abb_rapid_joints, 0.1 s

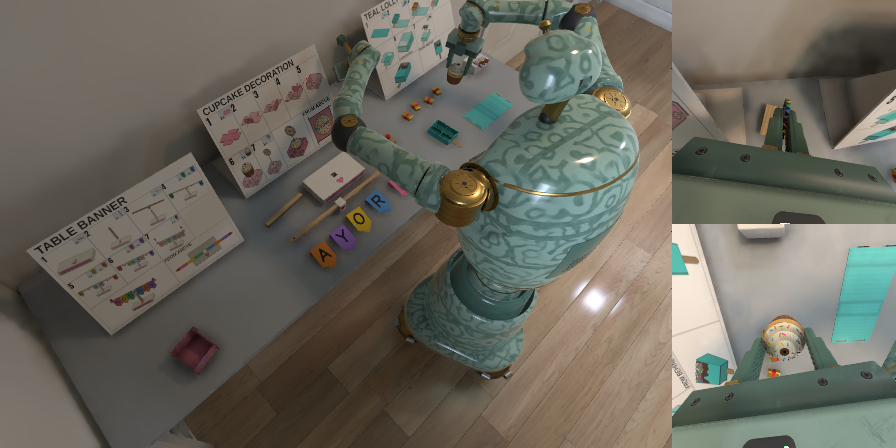R joints 116 40 -109 81 -108 97 -102, 599 -262 108, 0 1 -100, -93 -36 0, 55. L joints 102 22 -88 71 82 -72 67, 746 113 140, 61 -10 -78, -16 -99 1, 6. Torso joints 215. Base. Camera -186 766 1096, 43 -28 -86, -55 -83 0
T_ROB_R: MoveAbsJ [116.4,39.8,-109.3,81.2,-107.5,96.5,-101.6], vmax, fine, tool0;
T_ROB_R: g_MoveTo 55.0;
T_ROB_L: MoveAbsJ [101.9,22.0,-88.1,70.7,81.6,-72.4,66.6], vmax, fine, tool0;
T_ROB_L: g_MoveTo 6.0;
Set_torso [214.9];
Set_base [0.0,0.0,0.0];

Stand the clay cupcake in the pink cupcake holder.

T_ROB_R: MoveAbsJ [118.2,36.5,-108.9,83.9,-106.6,97.5,-109.9], vmax, fine, tool0;
T_ROB_R: g_MoveTo 47.1;
T_ROB_L: MoveAbsJ [101.7,26.8,-85.5,76.9,86.0,-70.5,54.2], vmax, fine, tool0;
T_ROB_L: g_MoveTo 3.5;
